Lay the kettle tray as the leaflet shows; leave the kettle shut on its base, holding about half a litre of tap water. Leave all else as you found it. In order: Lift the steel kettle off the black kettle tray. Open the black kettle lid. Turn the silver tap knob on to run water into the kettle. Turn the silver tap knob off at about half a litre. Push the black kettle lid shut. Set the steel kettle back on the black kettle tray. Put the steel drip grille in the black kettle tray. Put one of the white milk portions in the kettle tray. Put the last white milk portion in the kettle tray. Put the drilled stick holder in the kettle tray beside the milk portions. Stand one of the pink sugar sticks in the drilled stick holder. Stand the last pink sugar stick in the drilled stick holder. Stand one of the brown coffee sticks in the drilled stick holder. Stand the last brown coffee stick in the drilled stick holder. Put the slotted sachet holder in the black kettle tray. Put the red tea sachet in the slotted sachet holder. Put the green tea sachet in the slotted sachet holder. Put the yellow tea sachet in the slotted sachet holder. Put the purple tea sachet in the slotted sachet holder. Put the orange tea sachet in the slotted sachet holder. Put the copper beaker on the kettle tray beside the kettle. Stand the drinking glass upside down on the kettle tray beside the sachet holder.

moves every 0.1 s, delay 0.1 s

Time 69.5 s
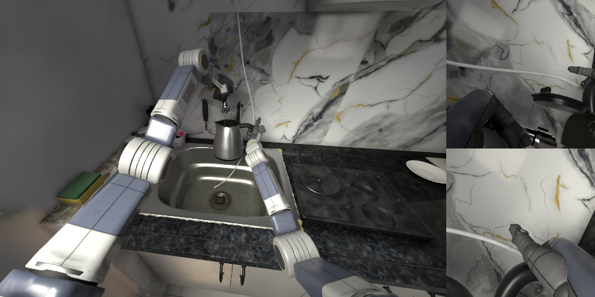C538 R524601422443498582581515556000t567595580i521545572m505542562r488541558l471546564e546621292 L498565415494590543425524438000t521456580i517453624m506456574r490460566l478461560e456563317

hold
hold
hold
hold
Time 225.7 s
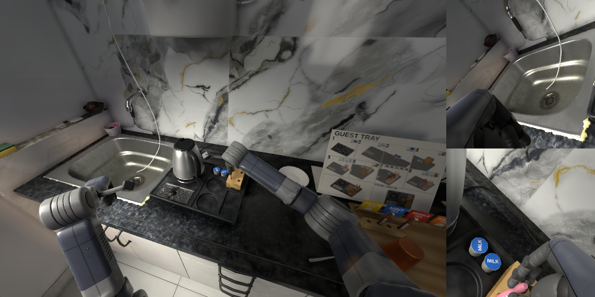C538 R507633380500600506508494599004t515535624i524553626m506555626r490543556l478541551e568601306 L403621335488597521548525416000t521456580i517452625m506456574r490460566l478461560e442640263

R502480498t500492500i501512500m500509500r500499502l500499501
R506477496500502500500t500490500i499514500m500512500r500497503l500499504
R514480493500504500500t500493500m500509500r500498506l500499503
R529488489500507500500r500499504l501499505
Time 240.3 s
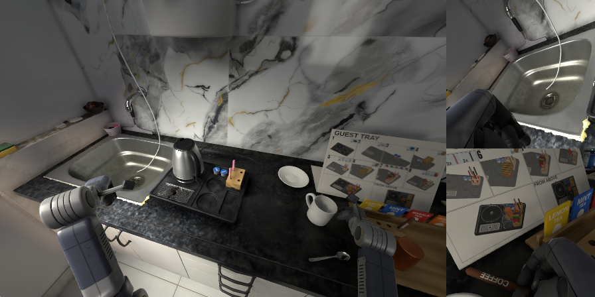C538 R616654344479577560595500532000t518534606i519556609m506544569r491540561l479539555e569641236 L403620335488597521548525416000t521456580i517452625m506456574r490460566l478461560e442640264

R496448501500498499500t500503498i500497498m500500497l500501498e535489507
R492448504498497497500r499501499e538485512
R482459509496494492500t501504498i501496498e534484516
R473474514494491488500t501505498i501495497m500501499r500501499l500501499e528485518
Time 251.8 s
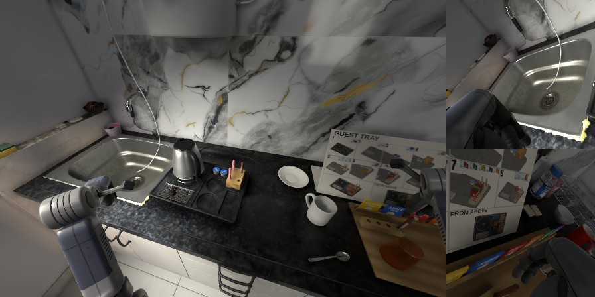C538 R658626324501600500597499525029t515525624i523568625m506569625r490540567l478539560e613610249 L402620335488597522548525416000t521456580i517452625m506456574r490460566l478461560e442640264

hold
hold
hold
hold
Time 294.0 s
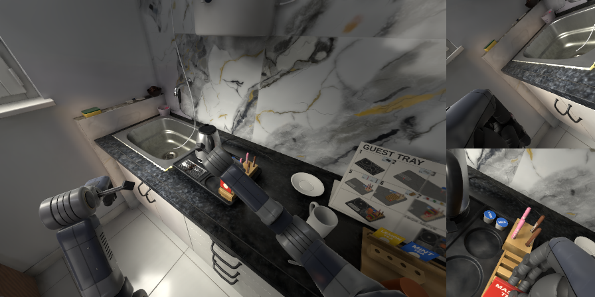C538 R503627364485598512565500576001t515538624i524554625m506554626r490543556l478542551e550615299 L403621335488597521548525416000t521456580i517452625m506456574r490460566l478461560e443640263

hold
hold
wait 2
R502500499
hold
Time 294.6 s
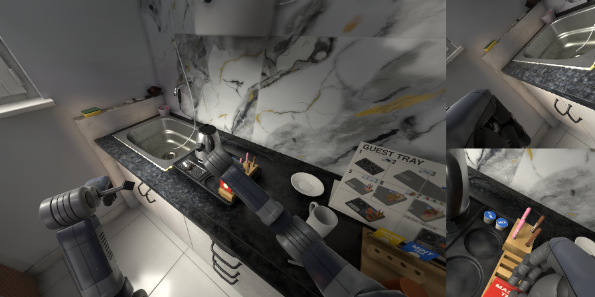C538 R503627364485598513564500576001t515538624i524554625m506554626r490543556l478542551e550616299 L403621335488597522548525416000t521456580i517452625m506456574r490460566l478461560e443640263

hold
hold
R500500496501497493500
R500501495502494488500
R499503497501496490500
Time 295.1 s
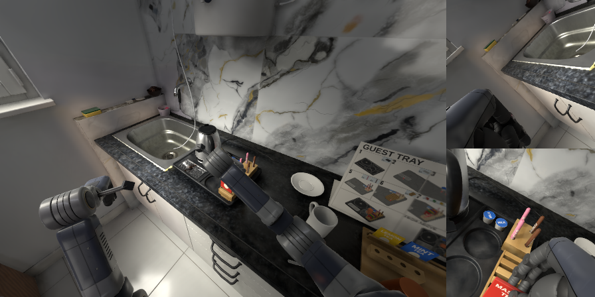C538 R503627363489599513563497578001t515538624i524554625m506554626r490543556l478542551e550616299 L403621335488597522548525416000t521456580i517452625m506456574r490460566l478461560e442640263

R499505499500499495500
R498504501i498494498m500493497
R498504502
R499504500500500501500
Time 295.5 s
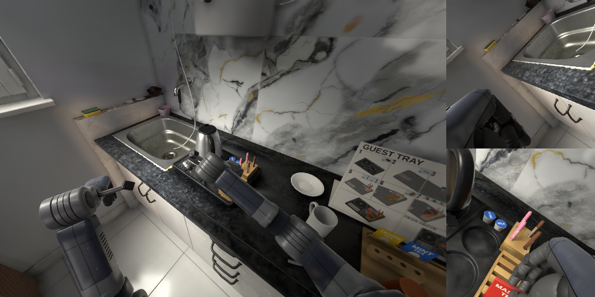C538 R503629363498599513560491580000t515538624i524554625m506553626r490543556l478542551e549615299 L403621335488597522548525416000t521456580i517452625m506456574r490460566l478461560e443640263

R501505498501500502500
R505509496504500504500
R507513494505500506500
R505512495504500505500
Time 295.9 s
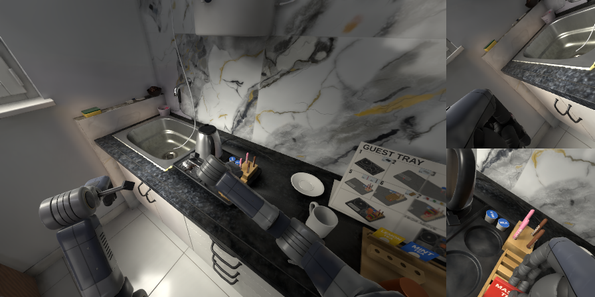C538 R503632363495599516560491580000t515538624i523554625m507553626r490543556l478542551e550618297 L403621335488597521548525416000t521456580i517452625m506456574r490460566l478461560e443640263

R503508497503500503500
R502504498
hold
hold
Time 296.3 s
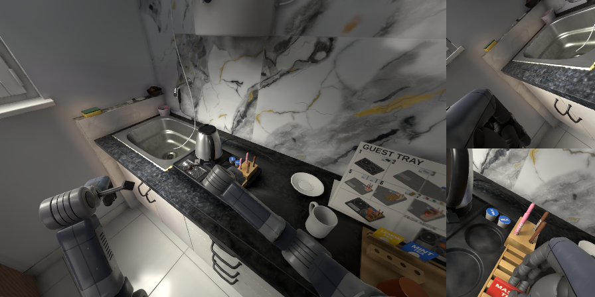C538 R504636362490597520560490579000t516538624i523554625m507553626r490543556l478542551e553622292 L403620335488597522548525416000t521456580i517452625m506456574r490460566l478461560e442640263

hold
Rt500505498i500497499m499497498
R501497499t499500500i500499500m500499500
R501489499t500499500i500502500m500502500
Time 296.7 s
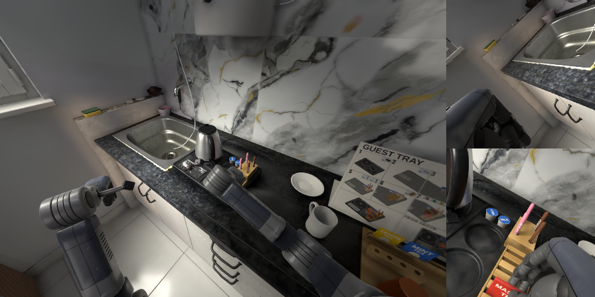C538 R504636362490597520560490579001t516538624i523554625m507553626r490543556l478542551e553622292 L403621335488597522548525416000t521456580i517452625m506456574r490460566l478461560e443640263

R502480498t500498500i500503500m500503500
R508478495t500497500i500504500m500504500e505493506
R518482491500500501500t500493500i500508500m500510500r500499502l500499501e512498501
R533489484t500491500i500510500m500512500r500496504l501498505e521508490
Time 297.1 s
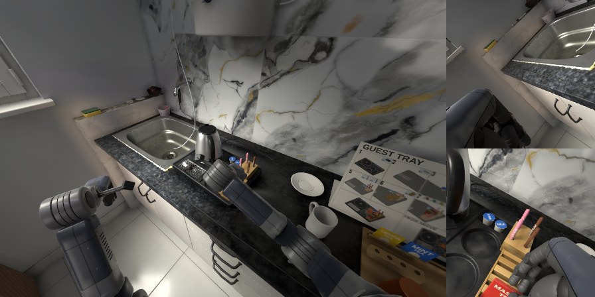C538 R505629361490597520560490579007t515535624i524557625m507556626r490543556l478542551e554620294 L403621335488597521548525416000t521456580i517452625m506456574r490460566l478461560e443640263

R544496478i500508500r500499505l500499504e527516480
R549499476499500500500r500499503l500499503
R550500476r500501504l501499504
R549500476499500500500t500499500l501499504
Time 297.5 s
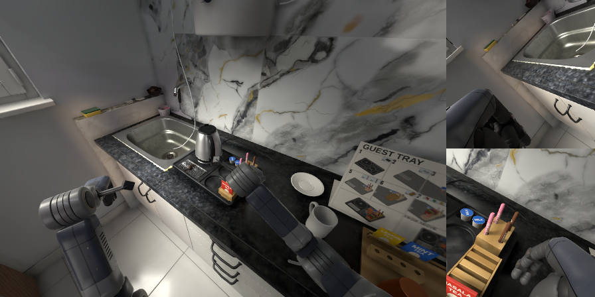C538 R522626354489597520560491579026t515527624i524567625m507568626r490541560l478540555e564626287 L403620335488597521548525416000t521456580i517452625m506456574r490460566l478461560e442640263

R548500476r500501503
R549500476499500500500r500500502
R549500476l500500501e512512464
R548500476499500500500e508510464
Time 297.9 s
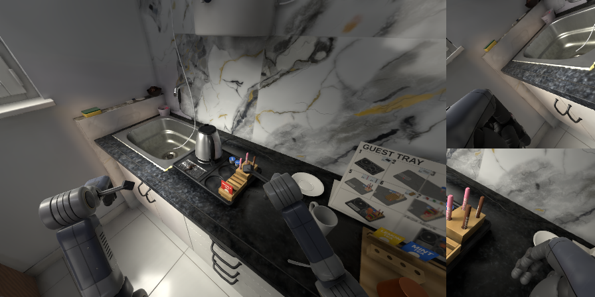C538 R544627343488598518560492579027t515526624i524567625m507568626r490542564l479539559e572633271 L403620335488597522548525416000t521456580i517452625m506456574r490460566l478461560e442640263

R549499476r500499501e502510465
R549499476e498509468
R548500476499500500500
R548500476
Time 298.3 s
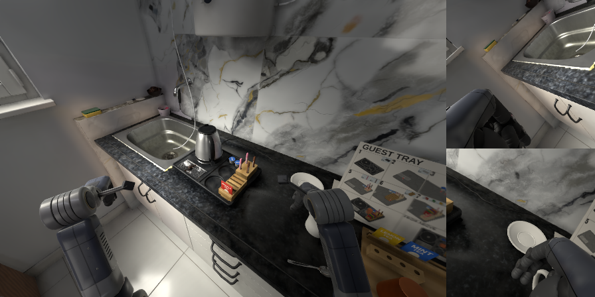C538 R565627333488598518560493579027t515526624i524567625m507568626r490541566l479539560e573638256 L403621335488597522548525416000t521456580i517452625m506456574r490460566l478461560e442640263

R549500476499500500500
R549500476
R548499476
R548499476499500501500
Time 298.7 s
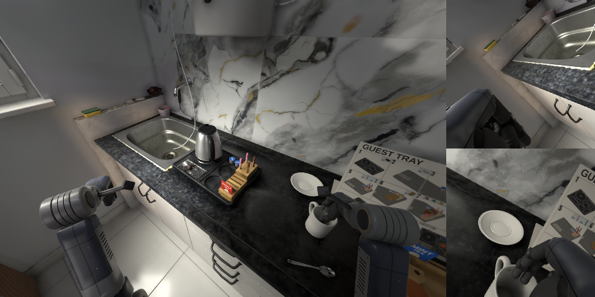C538 R586627323487598517560494580027t515526624i524567625m507568626r490540566l479539560e571640247 L403620335488597522548525416000t521456580i517452625m506456574r490460566l478461560e442640264

R549500476
R549500476e515496493
R548499476e517494493
R548499476499501500500e519493494
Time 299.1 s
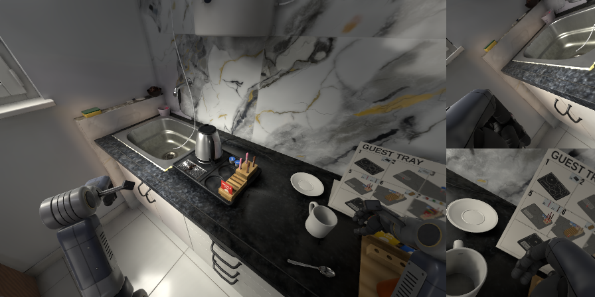C538 R608627313486598516560496580027t515526624i524567625m507568626r490540566l479539560e575639244 L403620335488597522548525416000t521456580i517452625m506456574r490460566l478461560e442640264

R548500476
R548500476
R548499476
R548499476499500500500
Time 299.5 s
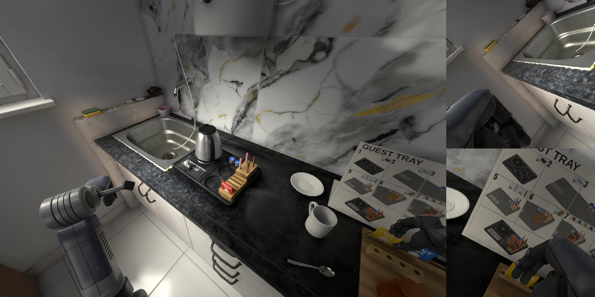C538 R629627303486598515561497579027t515526624i524567625m507568626r490540566l479539560e583636242 L403620335488597522548525416000t521456580i517452625m506456574r490460566l478461560e442640264

R548499476
R548499476
R548499476e525482491
R548499476499500500500e526480490
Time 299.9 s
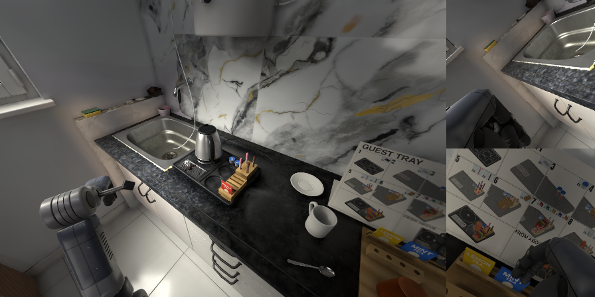C538 R650627293485598514560498580027t515526624i524567625m507568626r490540566l479539560e594630240 L403620336488597522548525416000t521456580i517452625m506456574r490460566l478461560e442640264

R547499476e525478492
R547499476
R548499476
R547499476499501500500
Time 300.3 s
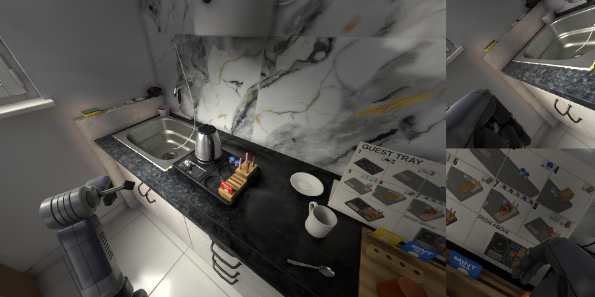C538 R672627283484598513560499580027t515526624i524567625m507568626r490540566l479539560e605620236 L402620336488597522548525416000t521456580i517452625m506456574r490460566l478461560e442640264

R547499476
R544500477
R541500479
R530507485
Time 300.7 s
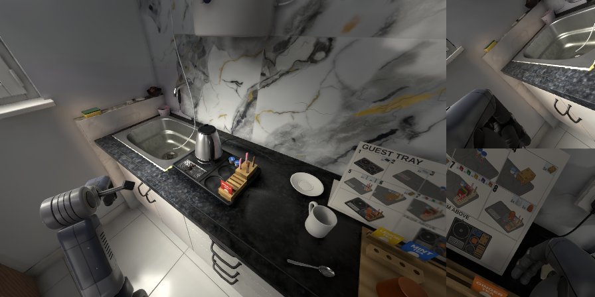C538 R692627273483598513561500580027t515526624i524567625m507568626r490540566l479539560e616604235 L402620336488597522548525416000t521456580i517452625m506456574r490460566l478461560e442640264

R516517491499500499500
R506518496
R501508499
hold
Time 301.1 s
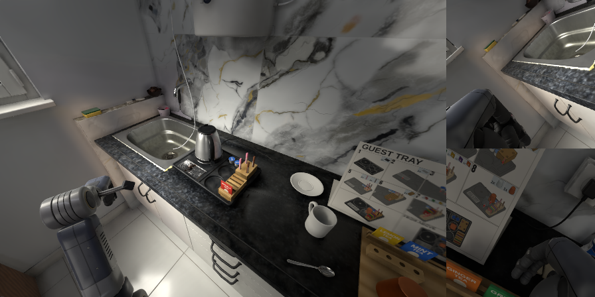C538 R701633269484598512560500580027t515526624i524567625m507568626r490540566l479539560e621594236 L402620336488597522548525416000t521456580i517452625m506456574r490460566l478461560e442640264

hold
hold
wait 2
R498499499
R497498499
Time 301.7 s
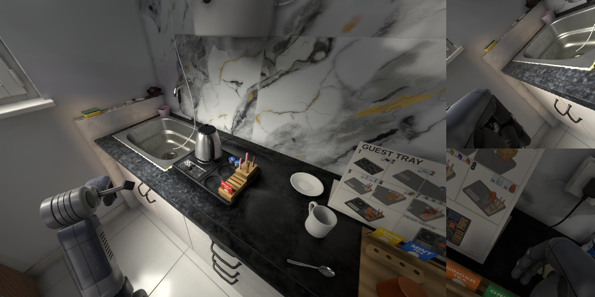C538 R701633269484598512561500580027t515526624i524567625m507568626r490540566l479539560e621595236 L402620336488597522548525416000t521456580i517452625m506456574r490460566l478461560e442640264

hold
hold
hold
R499509499t500505500i500495500m500494499
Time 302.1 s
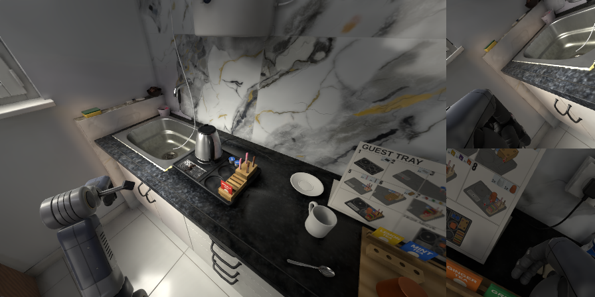C538 R701633269484598512561500580027t515526624i524567625m507568626r490540566l479539560e621595236 L402620336488597522548525416000t521456580i517452625m506456574r490460566l478461560e442640264

R499517499
R498517499t500505500i500495500m500494500
R499510499t500504500i500495500m500495500
R499505499t500504500i500495500m500495500
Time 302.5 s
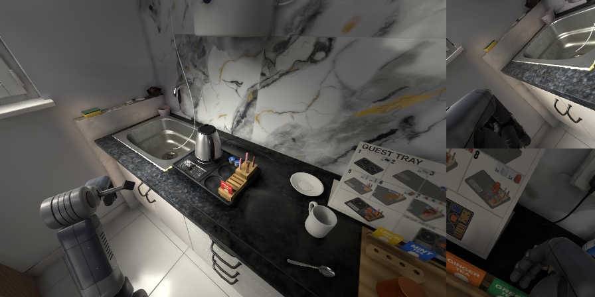C538 R701639269484598512561500580016t515531624i524562625m507562625r490540566l479539560e620597236 L402620336488597521548525416000t521456580i517452625m506456574r490460566l478461560e442640264

Rt500504500i500495500m500495500
Rt500504500i500495500m500495500
Rt500504500i500495500m500495500
Rt500505500i500494500m500495500
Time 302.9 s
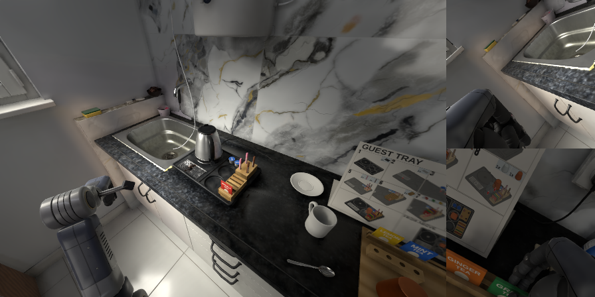C538 R701640269484598512561500580004t515536624i524556626m507555625r490540566l479539560e620597236 L402620336488597522548525416000t521456580i517452625m506456574r490460566l478461560e442640264

Rt500501499i500499499m500499499
Rt500506497i499498498m499498498l500500499
Rt501511496i499497498m499496497r500500497l501500497
R499497499t501512496i499495498
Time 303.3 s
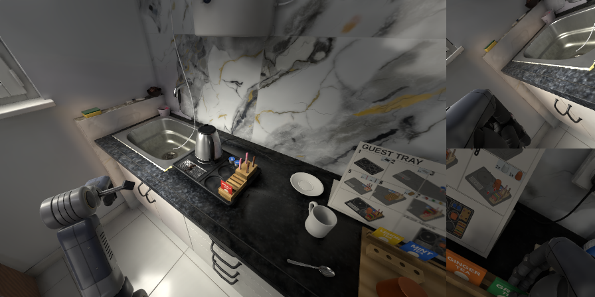C538 R701640269484598512561500580002t515537624i524554625m506554625r490540565l479539559e620597236 L402620336488597522548525416000t521456580i517452625m506456574r490460566l478461560e442640264

R499488499m500495498r500500497l501501497
R499478499t501510497r500500497l501500497
R498471499l500500498
R498467500r499500497l500500498
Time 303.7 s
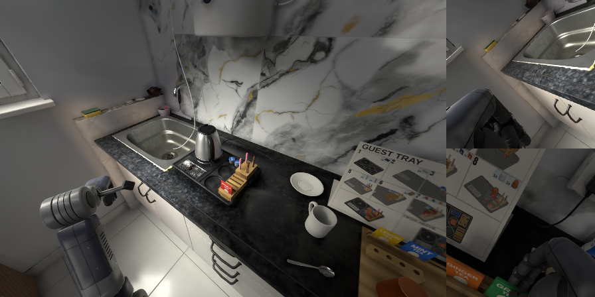C538 R701634269484598512561500580001t515538624i524554625m506554625r491540561l480539555e620596236 L402620336488597522548525416000t521456580i517452625m506456574r490460566l478461560e442640264

R493460503501500500500
R486457508502500499500r500501497l500501498e499502496
R476470515504501497500e490522496
R466488521505500496500
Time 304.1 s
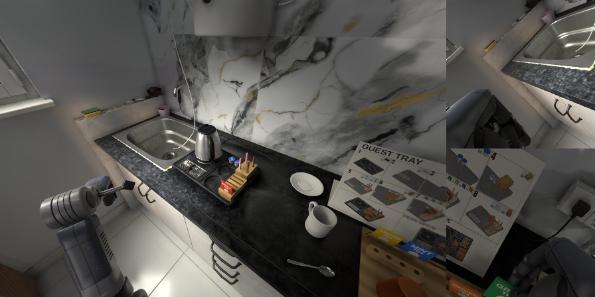C538 R697617272486598514561498579001t515538624i524554625m506554625r490541558l479540553e621595235 L402620336488597522548525416000t521456580i517452625m506456574r490460566l478461560e442640264

R458497526506500495500r499501499l500501499
R454499529506500495500
R453499530506500495500
R453499530507500494500r500501499l500501499
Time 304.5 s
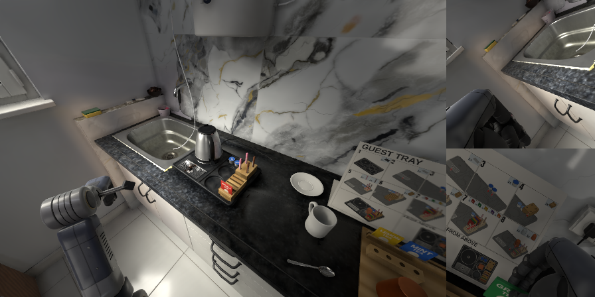C538 R679616284494597522561486578001t515538624i524554625m506554625r490542557l478541552e610613236 L402621336488597521548525416000t521456580i517452625m506456574r490460566l478461560e442640263

R452499530507500494500
R452499530507500494500e467529506
R453499530506500494500
R453499530506500495500
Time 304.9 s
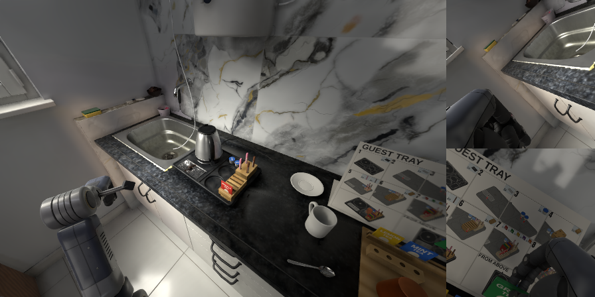C538 R659616298504595531559473576001t515538624i524554625m507554625r490542556l478542551e596628240 L403620336488597521548525416000t521456580i517452625m506456574r490460566l478461560e442640263

R453499530506500496500
R452499529505500496500
R452499528504500496500
R452499527503500497500
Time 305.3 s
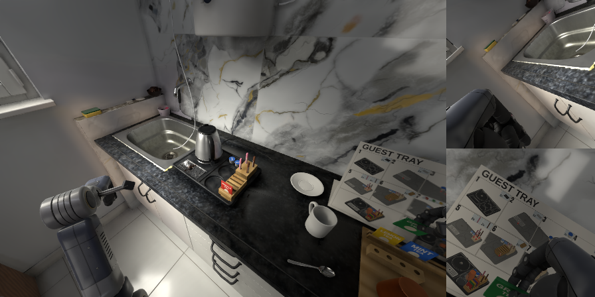C538 R639615311510592538557463573001t515538624i524554625m506554625r490542556l478542551e581636243 L403620336488597521548525416000t521456580i517452625m506456574r490460566l478461560e442640264

R452499527503500498500
R451499526
R451500525
R451500525
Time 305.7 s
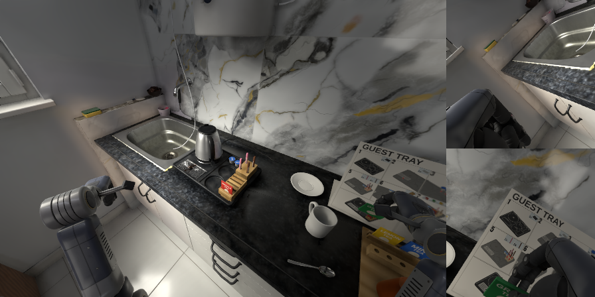C538 R618615323513590541556459572001t515538624i524554625m506554625r490542556l478542551e570640244 L403620335488597522548525416000t521456580i517452625m506456574r490460566l478461560e442640264

R451499525
R450499524499500501500e502499506
R450499522498500502500e509497512
R451498522498500503500e513495520
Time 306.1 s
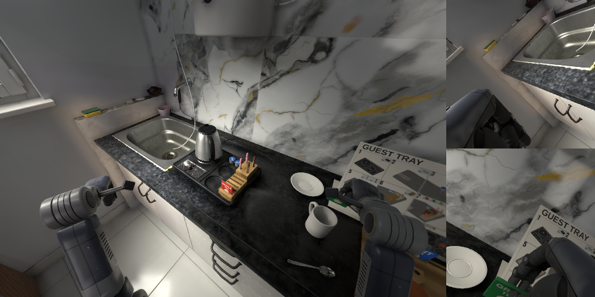C538 R596615334512591540557460572001t515538624i524554625m507554625r490542556l478542551e566641246 L403621335488597522548525416000t521456580i517452625m506456574r490460566l478461560e442640263

R450499522497500504500e515492528
R450499521496500504500e515489536
R450499520495500505500e512486542
R449499520494501506500e506483545
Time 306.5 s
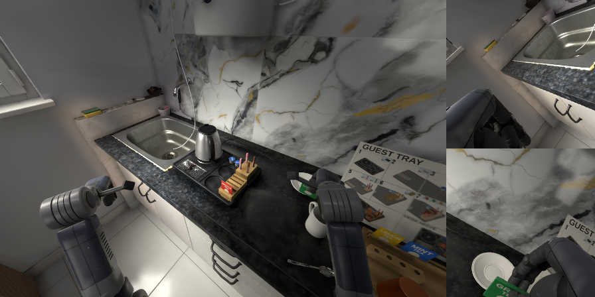C538 R574615343507593535559467574001t515538624i524554625m507554625r490542556l478542551e572638258 L403620335488597521548525416000t521456580i517452625m506456574r490460566l478461560e442640263

R449499519494501506500e499481546
R449499519494500506500e492481544
R449498519494500506500e486480542
R449498519494500507500t502509497m499494497e481480538
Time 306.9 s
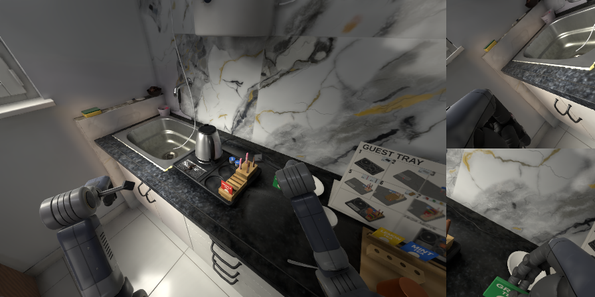C538 R551615352499596527562479576001t515538624i524554625m507554625r490542556l478542551e572630277 L403621335488597521548525416000t521456580i517452625m506456574r490460566l478461560e442640263

R449499519494500507500
R449499519494500506500
R449499518494500506500
R450499518494500507500
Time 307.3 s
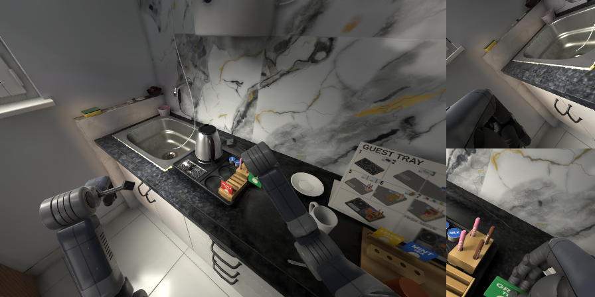C538 R528615360491598517564493577001t516538624i524554625m506553625r490542556l478542551e562621293 L403621335488597521548525416000t521456580i517452625m506456574r490460566l478461560e442640263

R454505517495500507500
R459516515496500505500
R473525510497500503500e488499500
R489529504499499502500e500508493
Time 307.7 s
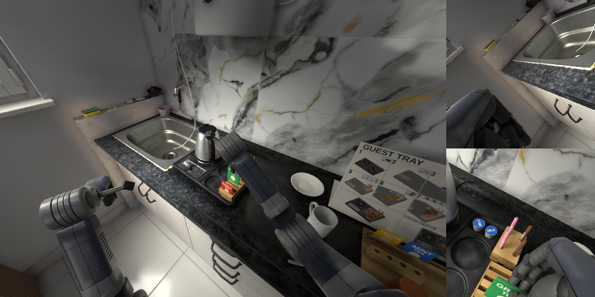C538 R509620367483598509564504576001t516538624i524554625m506553625r490542556l478542551e549614299 L403621335488597522548525416000t521456580i517452625m506456574r490460566l478461560e443640263

R500522500
R503510498
hold
hold
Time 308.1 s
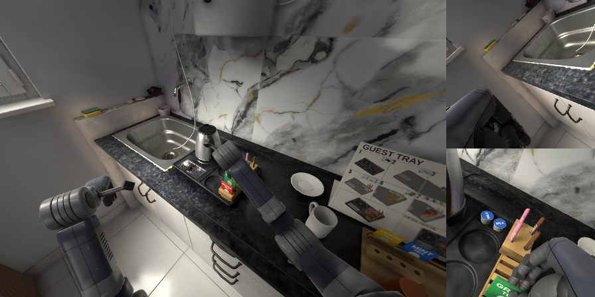C538 R507627368482598509564505577001t516538624i524554625m506553625r490542556l478542551e548617297 L403621335488597522548525416000t521456580i517452625m506456574r490460566l478461560e442640263

hold
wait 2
R503499499t500510497
hold
hold
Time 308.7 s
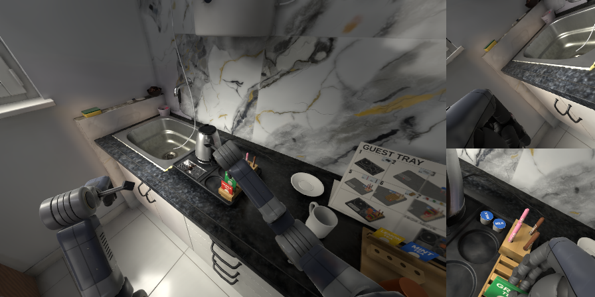C538 R508627368482598509564505577001t515538624i524554625m506553625r490542556l478542551e549617297 L403621335488597522548525416000t521456580i517452625m506456574r490460566l478461560e443640263

R500500499
R500501501498499496500
R499502502496497493500
R499503502496497494500
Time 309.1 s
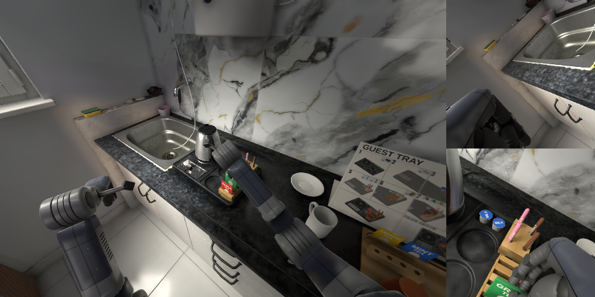C538 R508628368485599506563504578001t515538624i524554625m506553625r490542556l478542551e548617298 L403621335488597522548525416000t521456580i517452625m506456574r490460566l478461560e442640263

R499505501498499496500
R498505501
R497503501500500500500
R499503500501500501500
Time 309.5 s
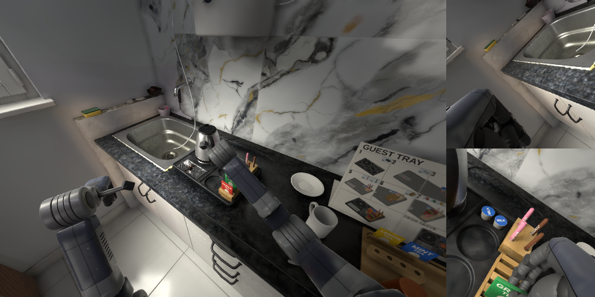C538 R507630369490599503562503579001t515538624i524554625m506553625r490542556l478542551e547615299 L403621335488597522548525416000t521456580i517452625m506456574r490460566l478461560e443640263

R502505498502500502500
R505510496503500504500
R506512494505500506500
R505512495504501505500
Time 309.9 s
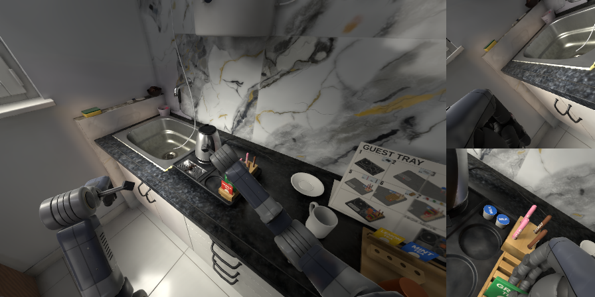C538 R507633368486599506561504579001t515538624i524554625m506553625r490542556l478542551e548618297 L403621335488597521548525416000t521456580i517452625m506456574r490460566l478461560e443640263

R503509497502500503500
R502504498501500502500
hold
hold
